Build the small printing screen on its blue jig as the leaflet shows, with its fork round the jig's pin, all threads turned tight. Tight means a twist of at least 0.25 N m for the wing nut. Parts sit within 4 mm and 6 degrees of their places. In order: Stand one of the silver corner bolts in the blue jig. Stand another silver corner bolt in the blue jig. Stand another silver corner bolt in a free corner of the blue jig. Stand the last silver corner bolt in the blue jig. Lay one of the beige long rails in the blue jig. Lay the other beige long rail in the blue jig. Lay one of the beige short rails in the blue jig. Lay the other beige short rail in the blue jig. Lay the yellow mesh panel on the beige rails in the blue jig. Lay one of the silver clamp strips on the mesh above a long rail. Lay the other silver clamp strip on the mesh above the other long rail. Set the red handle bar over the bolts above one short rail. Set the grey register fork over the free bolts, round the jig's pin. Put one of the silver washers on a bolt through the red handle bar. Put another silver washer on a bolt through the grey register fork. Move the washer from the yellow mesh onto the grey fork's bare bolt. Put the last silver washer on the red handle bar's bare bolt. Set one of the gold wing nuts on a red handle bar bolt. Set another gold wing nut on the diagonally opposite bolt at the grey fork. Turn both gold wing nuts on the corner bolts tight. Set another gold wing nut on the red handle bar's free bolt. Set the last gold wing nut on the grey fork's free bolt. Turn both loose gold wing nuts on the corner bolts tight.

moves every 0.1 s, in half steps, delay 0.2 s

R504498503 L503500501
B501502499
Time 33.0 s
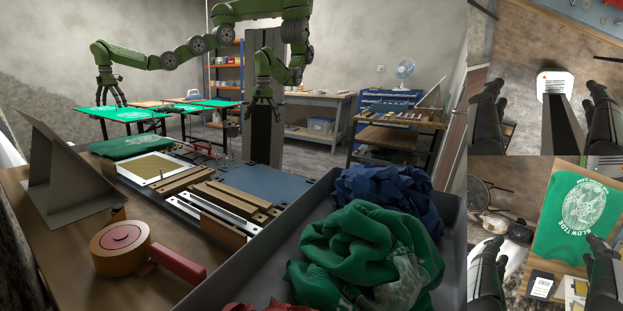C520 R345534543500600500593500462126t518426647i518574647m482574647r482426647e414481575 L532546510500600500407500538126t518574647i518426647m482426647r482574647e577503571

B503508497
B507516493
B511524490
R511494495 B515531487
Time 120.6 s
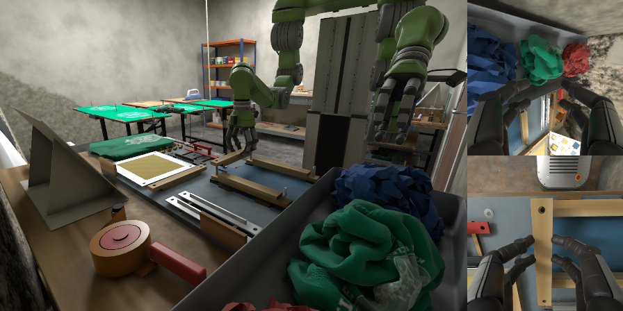C520 R507565446500600501577500436024t518477646i518517645m482517645r482477646e547524507 L577525360459576451450436442049t518533646i518468646m482468646r482533646e620540431

R501508502
R501506502
hold
R499500503
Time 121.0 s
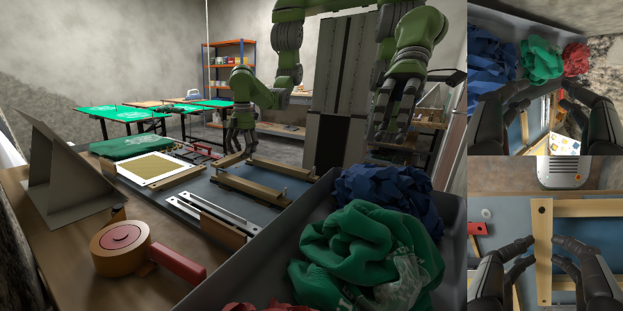C520 R507567446500600501577500436024t518477646i518517645m482517645r482477646e547525507 L577525360459576451450436442049t518533646i518468646m482468646r482533646e620540431

hold
R501498502
hold
hold
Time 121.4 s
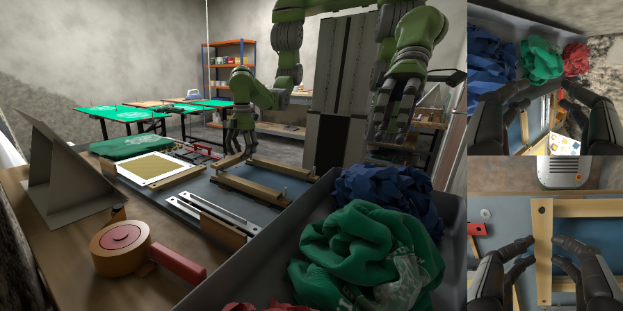C520 R507567446500600501577500436024t518477646i518517645m482517645r482477646e547525508 L577525360459576451450436442049t518533646i518468646m482468646r482533646e620540431

R499506503497500504500
R499514503495500504500
R502518504495500504500
R501516502495500504500
R501512502
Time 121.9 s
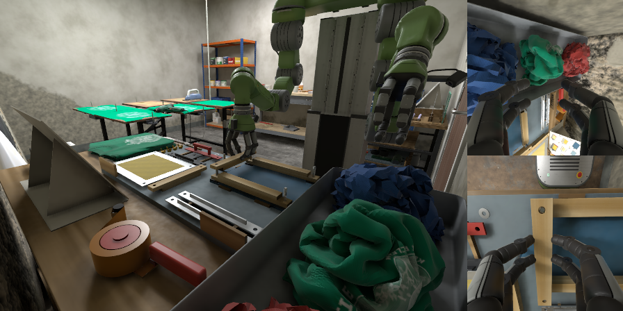C520 R507569446498600499577501436024t518477646i518517645m482517645r482477646e549528509 L577525360459576451450436442049t518533646i518468646m482468646r482533646e620540431

R501508502
R502504504
R503500505
R503502505501500497500
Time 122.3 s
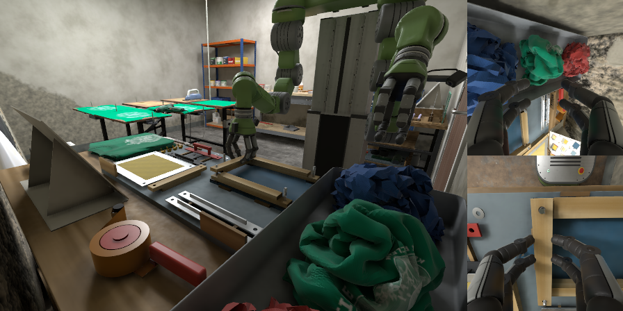C520 R507572446497600497577501436024t518477646i518517645m482517645r482477646e549530510 L577525360459576451450436442049t518533646i518468646m482468646r482533646e620540431

R501504502503500496500
R499506498505500497500
R499508498504500498500t500518493i500475489m500475489r500527489
R502508499t500506498i500491497m500491497r500510497
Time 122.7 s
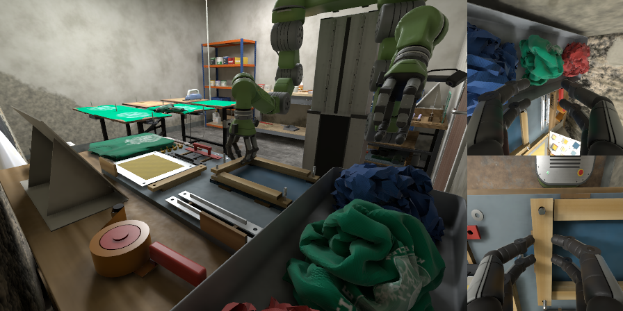C520 R507573446498600499577501436024t518477646i518517645m482517645r482477646e548529509 L577525360459576451450435442049t518533646i518468646m482468646r482533646e620540431

R501504502t500499500i500501500m500501500r500499500
R498502505t500499500r500499500
R496500506t500498500i500501500m500501500r500499500
Rt500498500i500501500m500501500r500498500
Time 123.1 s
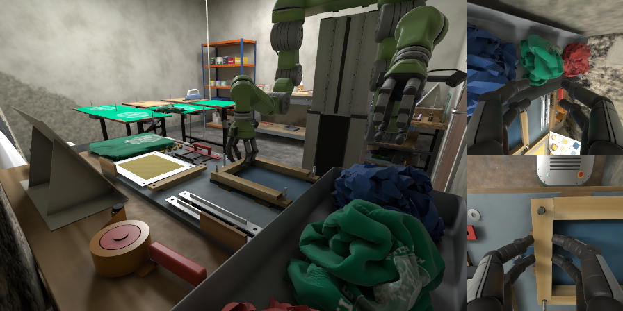C520 R507574446499600500577501436027t518476646i518519646m482519646r482475646e548530509 L577525360459576451450436442049t518533646i518468646m482468646r482533646e620540431

Rt500497500i500503500m500503500r500497500
R499500503t500499500
Rt500501500r500500499
Rt500500501i500505500m500506500r500500501
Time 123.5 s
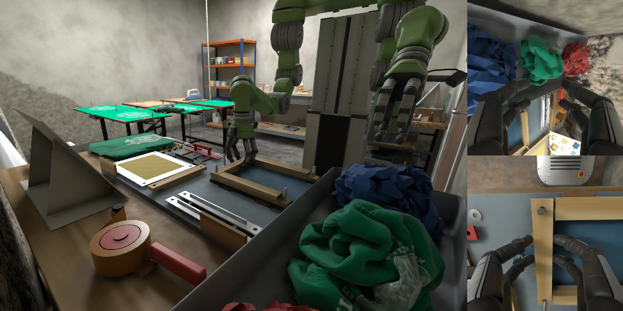C520 R506574446499600500577501436032t518473646i518521646m482521646r482473646e548530509 L577525360459576451450436442049t518533646i518468646m482468646r482533646e620540431

Ri500506501
R501496502t500498501m500505501r500499501
R501482502t500499500
R498468501t500501500i500501500m500501500r500501500
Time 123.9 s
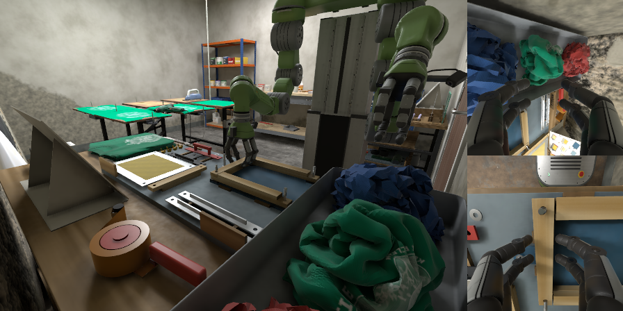C520 R506574446499600500577501436038t518473647i518526646m482526646r482472647e548529509 L577525360459576451450436442049t518533646i518468646m482468646r482533646e620540431

R490450498t500501500
R477442494
R451456482
R424478473
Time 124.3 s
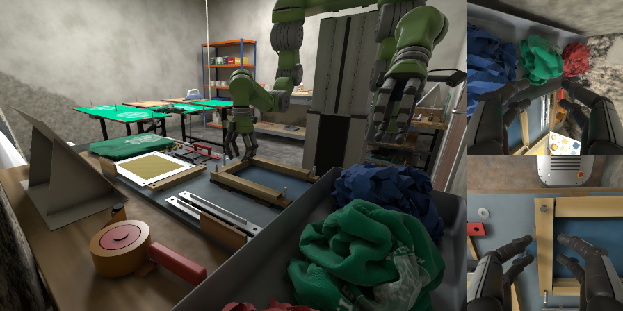C520 R505566446499600500577501436039t518473647i518528647m482528646r482473647e546525506 L577525360459576451450435442049t518533646i518468646m482468646r482533646e620540431

R408490467
R405496464
R403498465
R404498467498500501500
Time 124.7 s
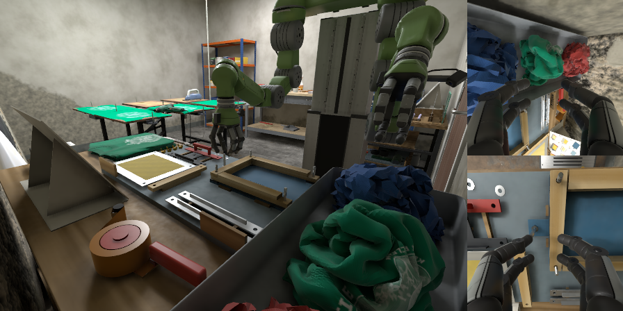C520 R488562440500600501577501436039t518473647i518528647m482528646r482473647e534520495 L577525360459576451450436442049t518533646i518468646m482468646r482533646e620540431

R411498468
R422504472
R438520479
R457536485
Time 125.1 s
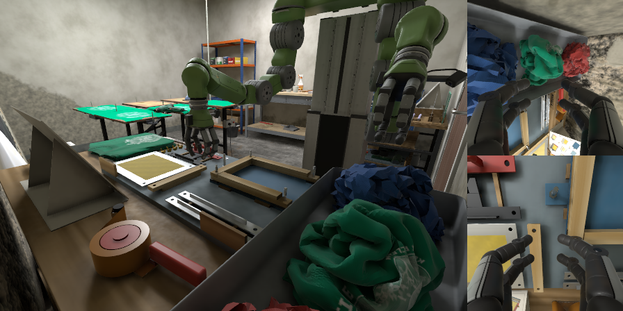C520 R468562432500600501577500436039t518473647i518528647m482528646r482473647e520514485 L577525360459576451450435442049t518533646i518468646m482468646r482533646e620540431

R476540492
R490536498
R498526501498498501500
R501514502
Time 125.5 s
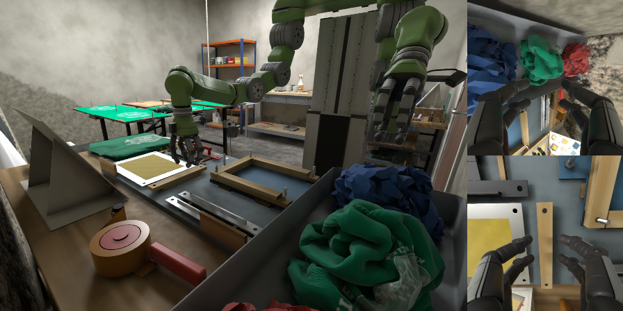C520 R460569429500600501577500436039t518473647i518528647m482528646r482473647e515514482 L577525360459576451450436442049t518533646i518468646m482468646r482533646e620540431

R503504501
R503502501
hold
hold
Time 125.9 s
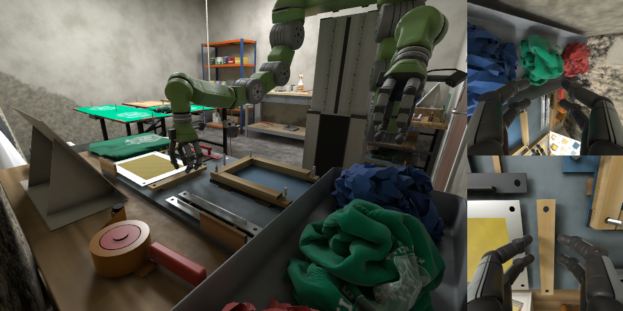C520 R460572429500600500578500437039t518473647i518528647m482528646r482473647e515515483 L577525360459576451450435442049t518533646i518468646m482468646r482533646e620540431

hold
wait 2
R504510503500502500500
R504520500t500503500i500497500m500498500r500503500
R504522500t500505500i500492500m500492500r500505500
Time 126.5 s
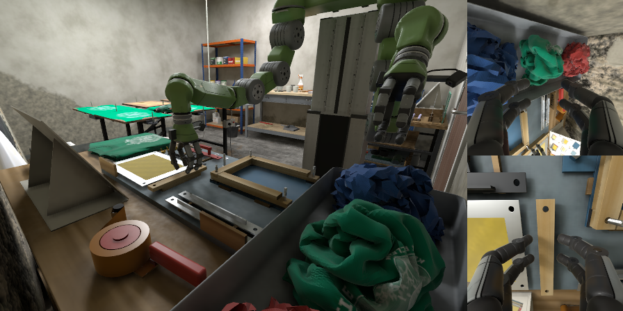C520 R460573429500600500577500437039t518473647i518528647m482528646r482473647e515515483 L577525360459576451450435442049t518533646i518468646m482468646r482533646e620540431

R503518501t500505500i500490500m500490500r500505500
Rt500505500i500495500m500496500r500505500
Rt500501500i500499500m500501500r500505500
Rt500506498i500492498m500492498r500508498
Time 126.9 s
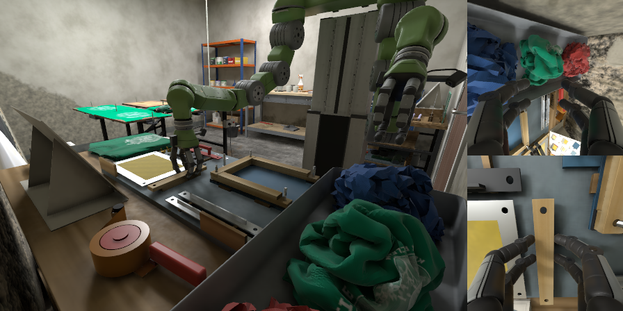C520 R460577429500600500577500436028t518478647i518521647m482521647r482477647e516516483 L577525360459576451450436442049t518533646i518468646m482468646r482533646e620540431

R501500502t500516494i500477491m500476491r500521491
Rt500524489i500464482m500464482r500533483
Rt500526488i500463480m500463481r500535481
R501496502t500525488m500464481
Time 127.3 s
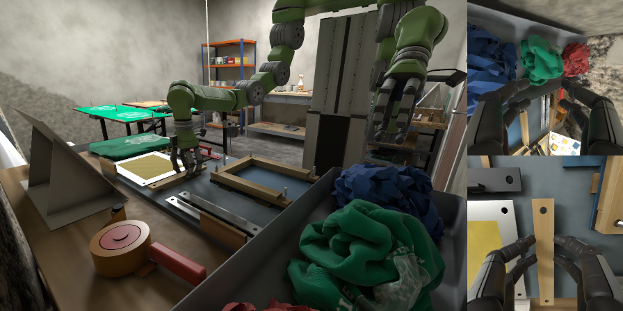C520 R460577429500600500577500436024t518480646i518519646m482520646r482480646e516516483 L577525360459576451450436442049t518533646i518468646m482468646r482533646e620540431

R501482502i500464481
R501464502r500534482
R501446502
R505436502
R515436499
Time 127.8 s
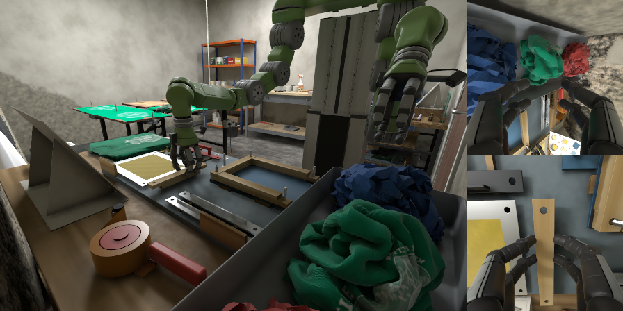C520 R460572429500600500577500436023t518480646i518519646m482520646r482480646e516514483 L577525360459576451450436442049t518533646i518468646m482468646r482533646e620540431

R531444496
R559464489e531496500
R588486484e547508506 Le500496500
R603496483
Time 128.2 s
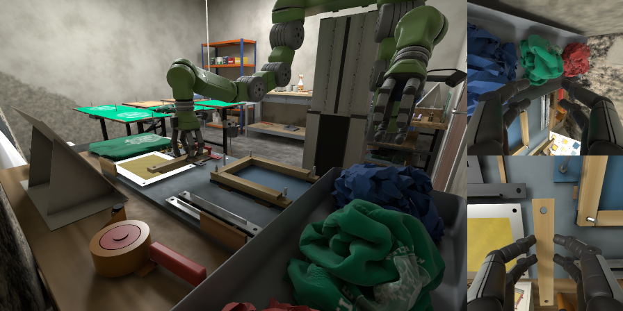C520 R464560428500600500577500436023t518480646i518519646m482520646r482480646e519512483 L577525360459576451450436442049t518533646i518468646m482468646r482533646e620540431

R607498481
R606498479500502500500
R607500481
R607500481
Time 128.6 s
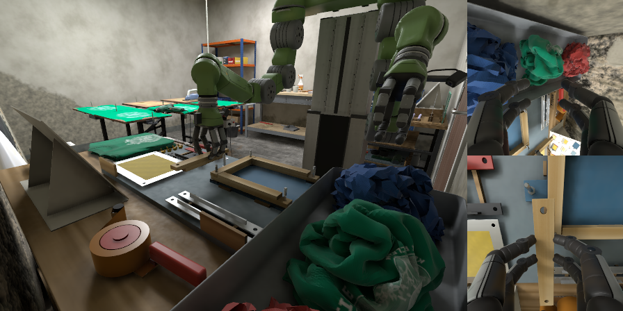C520 R486559423499600500577500436023t518480646i518519646m482520646r482480646e532516485 L577525360459576451450435442049t518533646i518468646m482468646r482533646e621540431

R606500479
R604498480
R605498482
R605500482
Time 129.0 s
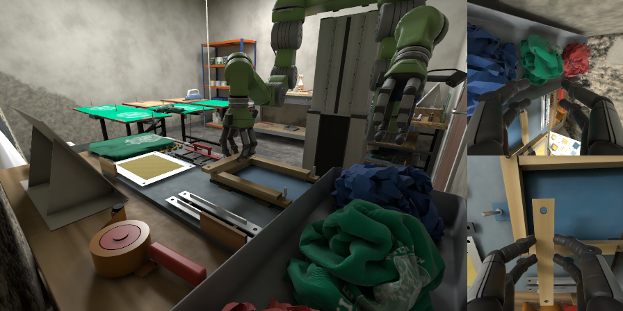C520 R509559419499600500577501436023t518480646i518519646m482520646r482480646e542519486 L577525360459576451450436442049t518533646i518468646m482468646r482533646e620540431

R605500482
R602502481
R599508483
R582514486
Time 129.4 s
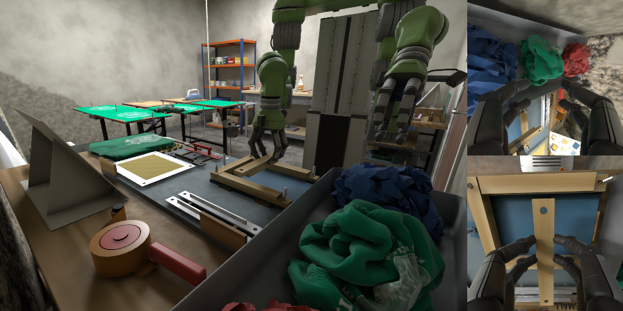C520 R531559414499600500577501436023t518480646i518519646m482520646r482480646e550521486 L577525360459576451450436442049t518533646i518468646m482468646r482533646e620540431

R562516490
R539514494
R520508499
R505502502
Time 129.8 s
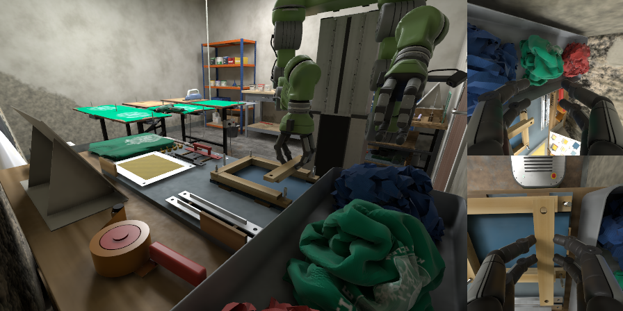C520 R548563411499600500577501436023t518480646i518519646m482520646r482480646e555523484 L577525360459576451450436442049t518533646i518468646m482468646r482533646e620540431

hold
hold
hold
hold
hold
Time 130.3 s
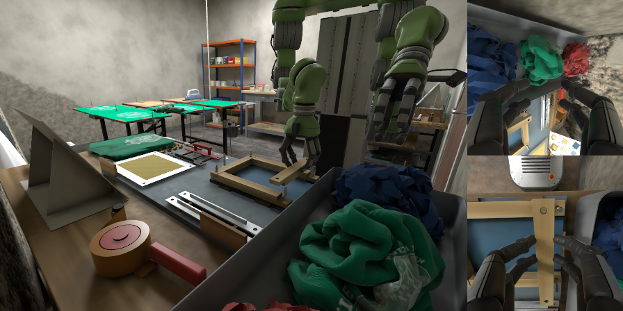C520 R549564410499600500577500436023t518480646i518519646m482520646r482480646e555524484 L577525360458576451450436442049t518533646i518468646m482468646r482533646e620540431

hold
R506500499
R511500495
R518500487499502498500
R523500482
R517500485
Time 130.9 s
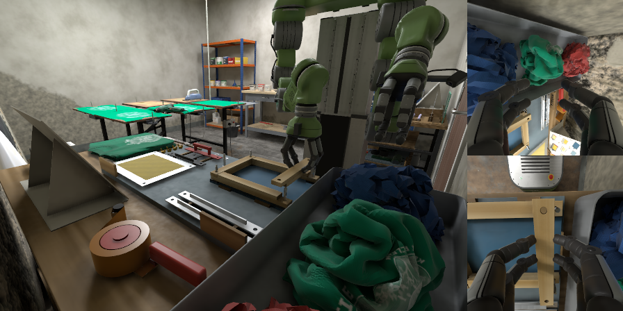C520 R551564409500600500576500435023t518480646i518519646m482520646r482480646e555524483 L577525360459576451450436442049t518533646i518468646m482468646r482533646e620540431

R511500490
R505500497
R504502503
R500506504
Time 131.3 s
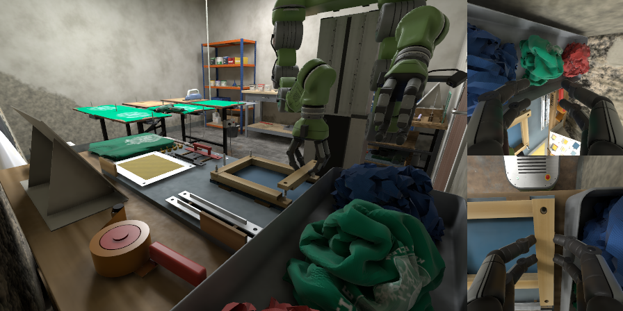C520 R554564406500600500576500435023t518480646i518519646m482520646r482480646e556523480 L577525360458576451450436442049t518533646i518468646m482468646r482533646e620540431

R499508503
R499508503
R501506502
hold
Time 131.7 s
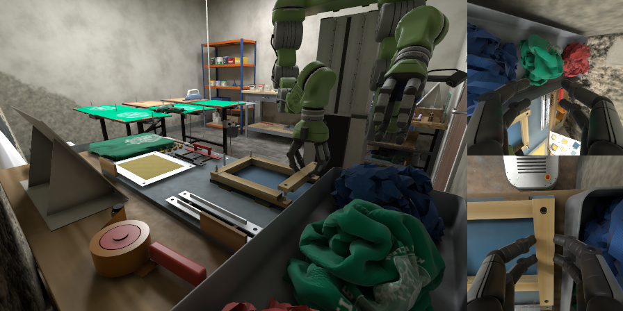C520 R554566406500600500576500435023t518480646i518519646m482520646r482480646e556524481 L577525360458576451450436442049t518533646i518468646m482468646r482533646e620540431

hold
hold
R499506503497500499500
R499514503494500501500
R499518503493500499500
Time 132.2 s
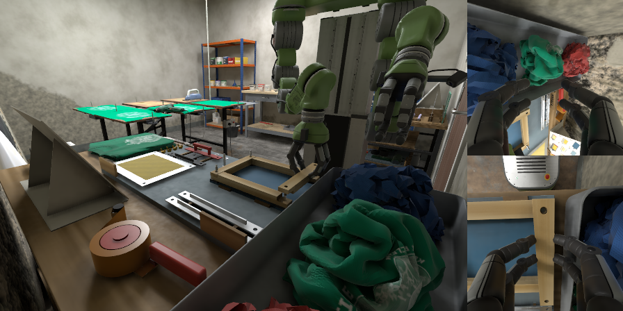C520 R554567406500600500576499435023t518480646i518519646m482520646r482480646e556525481 L577525360458576451450436442049t518533646i518468646m482468646r482533646e620540431

R500516504493500499500
R500512504
R502508504497500499500
R502502504
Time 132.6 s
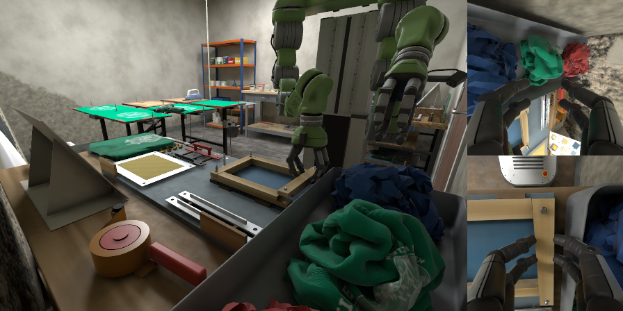C520 R554571406501600495576496435023t518480646i518520646m482520646r482480646e556528484 L577525360458576451450436442049t518533646i518468646m482468646r482533646e620540431

R503500505
R500502504501500497500t500524490i500464480
R499504503501500493500
R496506502
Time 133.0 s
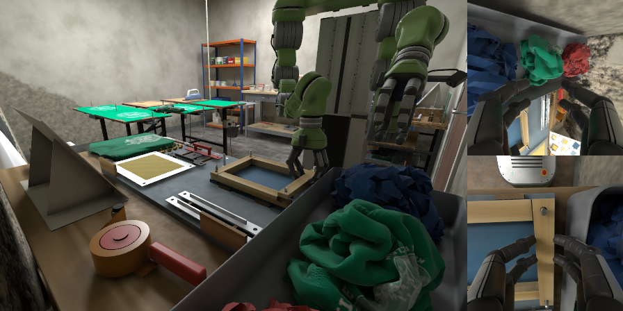C520 R555572406501600495576495435023t518480646i518519646m482520646r482480646e556529484 L577525360458576451450436442049t518533646i518468646m482468646r482533646e620540431

R495508503500500496500t500518493i500472487m500472487r500527488
R496506502t500507498i500490497m500490497r500510497
R499504503t500499500i500501500m500501500r500499500
R500500504496500495500i500501500m500501500r500499500
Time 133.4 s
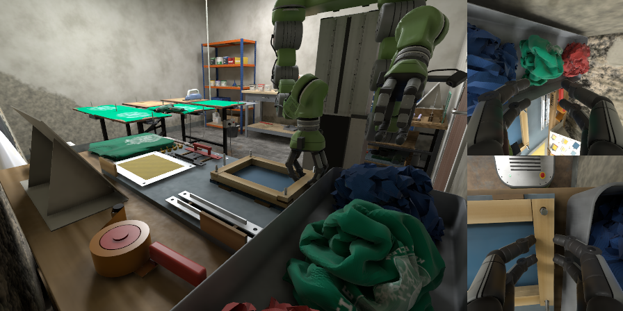C520 R554574406506600495576493435024t518480646i518519646m482520646r482480646e555529484 L577525360458576451450436442049t518533646i518468646m482468646r482533646e620540431

R500500504494500492500t500499500i500501500m500501500r500499500
R500500504495500494500t500498500i500501500m500501500r500499500
R499498503t500494500i500506500m500505500r500495500
Rt500493500i500507500m500507500r500494500
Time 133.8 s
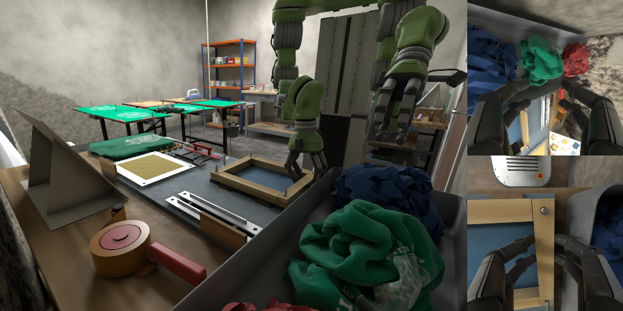C520 R554574406509599493575488435029t518477647i518522647m482522647r482478647e554530486 L577525360458576451450435442049t518533646i518468646m482468646r482533646e620540431

Rt500496500i500505500m500505500
R499496503t500499500
R499482503
R499464503t500498500i500503500m500503500r500497500
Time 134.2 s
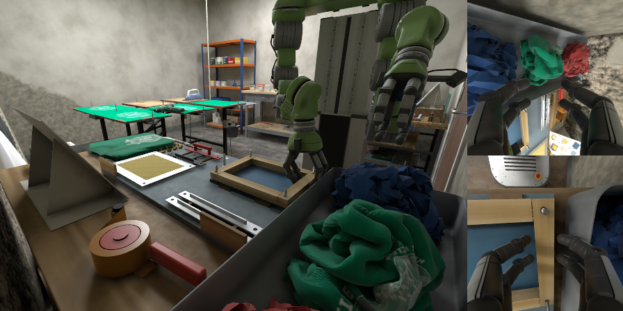C520 R554574406510599492575487436041t518471647i518528647m482528647r482472647e554530486 L577525360458576451450436442049t518533646i518468646m482468646r482533646e620540431

R499446503t500496500i500505500m500505500r500495500
R495440504500498500500m500504500r500496500
R477456516498490501500
R451478528496482502500
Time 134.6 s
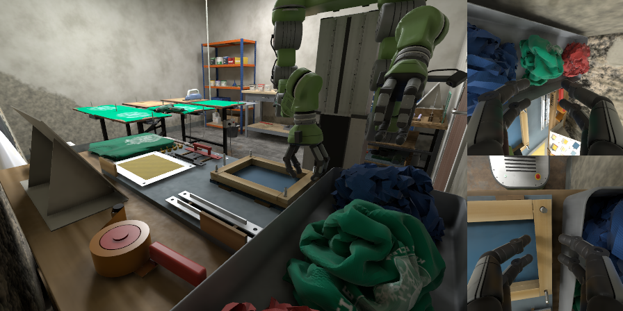C520 R554565406510599492576487436047t518468647i518531647m482531647r482468647e554527484 L577525360458576451450436442049t518533646i518468646m482468646r482533646e620540431

R427494542494474501500
R409498551492466502500e475498544 Le498500496
R402500555490464503500e475496544
R404500554491464504500e476496538
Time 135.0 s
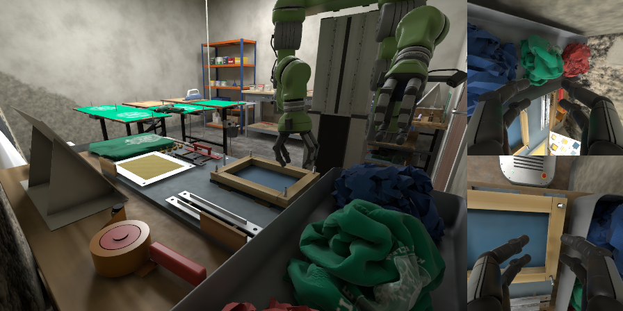C520 R542561413510599489585485449050t518467647i518533647m482533647r482467647e550526492 L577525360458576451450436442049t518533646i518468646m482468646r482533646e620540431

R404500554491464504500 L500498504
R404500554491464504500 L495498507503500501500
R404498554491464504500 L477498518506500499500
R403498552491464504500 L459498529510502497500
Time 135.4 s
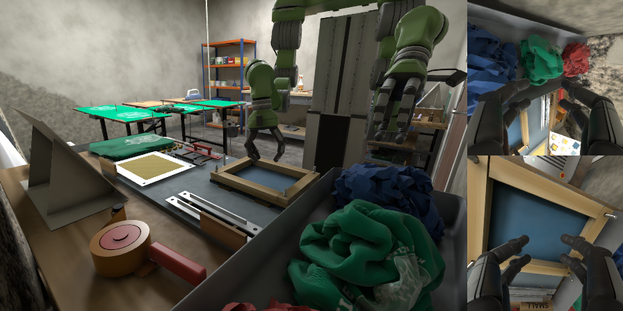C520 R521561424512598485595484474050t518467647i518533647m482533647r482467647e545526499 L577525360458577451450436442049t518533646i518468646m482468646r482533646e620540432

R404500554493464504500 L441498542513502496500
R404500554493462504500 L430498552516502497500
R404500554491464504500 L426496554518504496500
R404498554490464503500 L429496555518504496500
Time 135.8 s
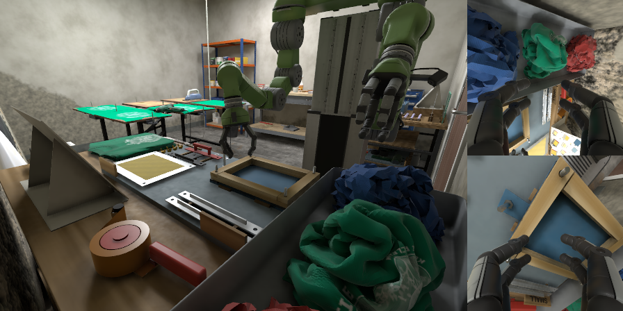C520 R500561435515597482599485502050t518467647i518533647m482533647r482467647e538523502 L567525367460581458449442437049t518533646i518468646m482468646r482533646e614537431

R406498553491464504500 L430492557519504497500
R406498553491464504500 L428494553519504497500
R405500551491464504500 L427496551516502497500
R403498552491464504500 L427496551516502497500
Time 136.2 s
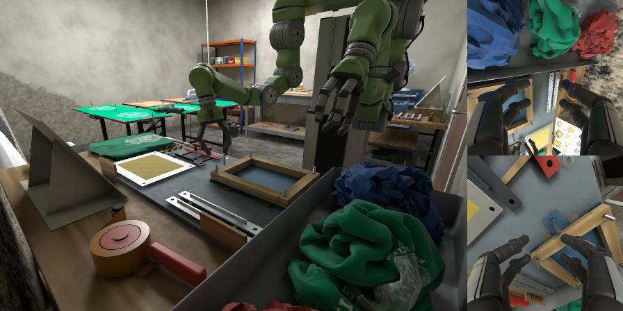C520 R479561446518596479595488529050t518467647i518533647m482533647r482467647e527518503 L551525379462588471445453431049t518533646i518468646m482468646r482533646e608528434

R403498552489464505500 L428496553519504497500
R406498553489464505500 L431498554519504497500
R409498551491464504500 L431512554517504498500
R414498547492466506500 L430528552517504498500
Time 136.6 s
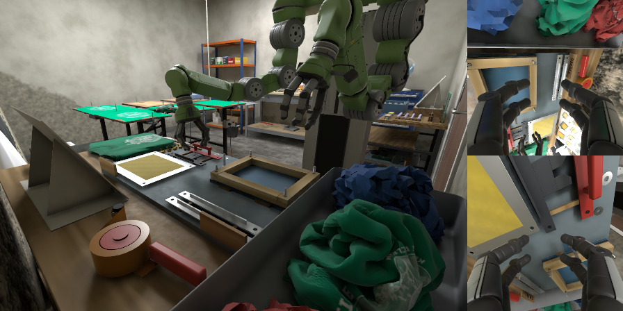C520 R458561458523595477584493554050t518467647i518533647m482533647r482467647e512511504 L535525391465592483442465427049t518533646i518468646m482468646r482533646e600520435

R425498539494472505500 L431544549519502497500
R442496531495478504500 L431556549519502497500
R465496519497486504500 L432562551519504497500
R484498512499492503500 L432560551519504497500
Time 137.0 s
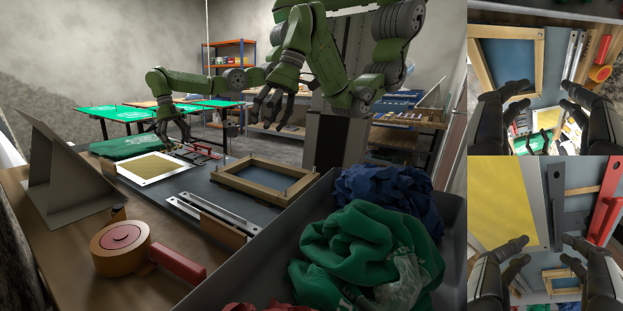C520 R440562467526594478569498573050t518467647i518533647m482533647r482467647e497501504 L519533403468595497440477424049t518533646i518468646m482468646r482533646e591522435

L432560551517504498500
R503496501 L432562551517502498500
L437560549517502498500
L442556542515502499500
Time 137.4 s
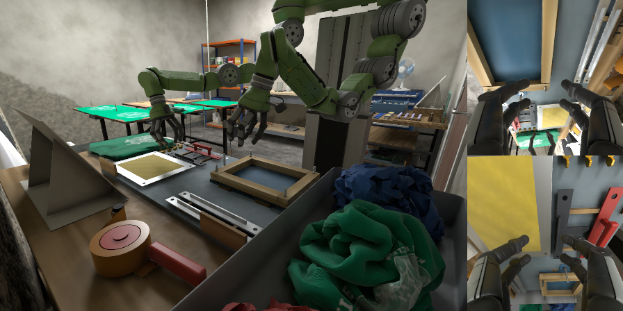C520 R436562469527594478565499576050t518467647i518533647m482533647r482467647e494499505 L503547414472595510437489423049t518533646i518468646m482468646r482533646e583523436

L454548534512502501500
L468538525509500500500
L482524513505500502500
L494512505
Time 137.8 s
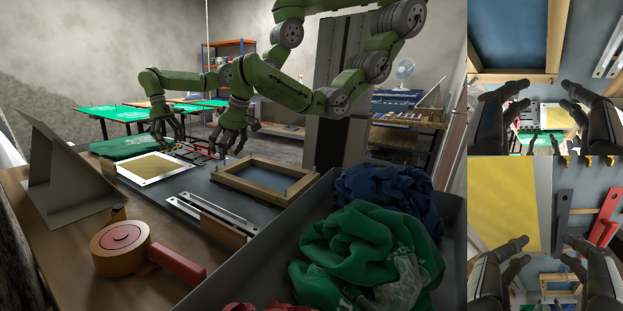C520 R436562469526594478565500576050t518467647i518533647m482533647r482467647e494500505 L492558423474594520436499424049t518533646i518468646m482468646r482533646e577520437

L501502502501500502500
hold
hold
hold
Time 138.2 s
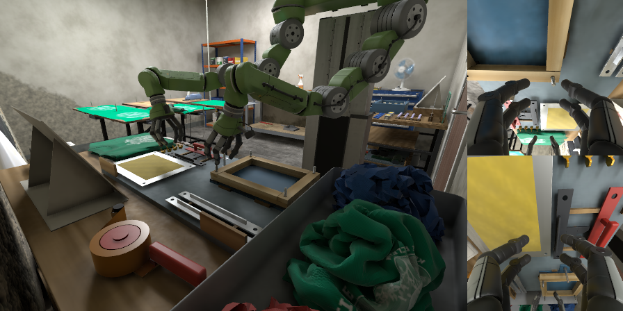C520 R436561469526594478565500576050t518467647i518533647m482533647r482467647e495500505 L490561425474594522436500423049t518533646i518468646m482468646r482533646e577520437

hold
hold
R506496499 L504498498
R508496498
R506498499
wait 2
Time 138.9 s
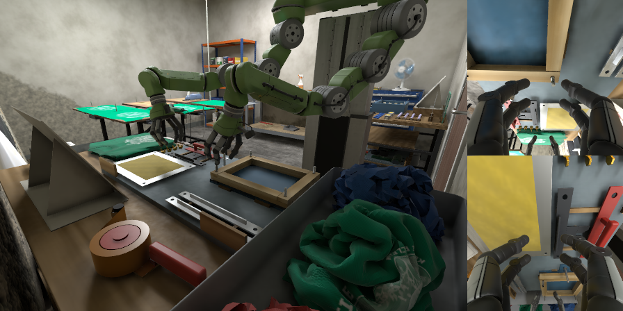C520 R437561469526594478565500576050t518467647i518533647m482533647r482467647e495500505 L490561424474594522436500423049t518533646i518468646m482468646r482533646e577520437

B500499500
B504493500
B511482501
B520469501
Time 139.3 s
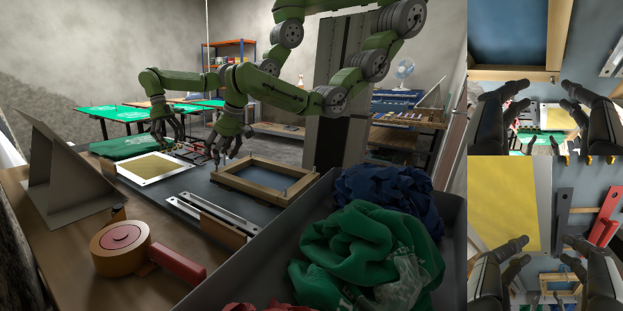C520 R436561469526594478565500576050t518467647i518533647m482533647r482467647e494500505 L489561425474594522436500423049t518533646i518468646m482468646r482533646e575520437

B526459501
B530453501
B531451501
B530453501
